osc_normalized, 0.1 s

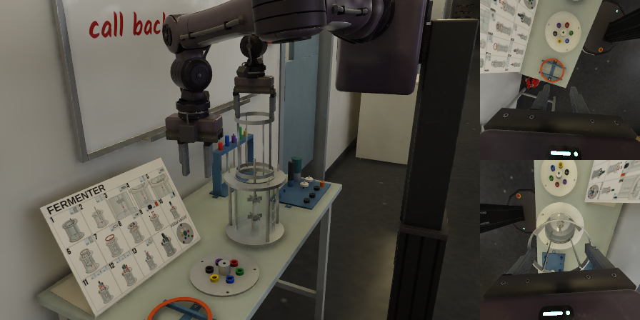R 394 -24 409, 0 0 -100, 100 9 0, 98. L 362 380 382, 0 0 -100, -98 -18 0, 40. Base. Camera -51 1050 691, 39 -85 -34, -91 -41 -2

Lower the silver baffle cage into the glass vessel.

[-0.001, -0.001, -0.017, 0.002, -0.008, 0.007, -0.85, 0.000, 0.000, 0.000, 0.000, 0.000, 0.000, 0.27, 0.000, 0.000, 0.000]
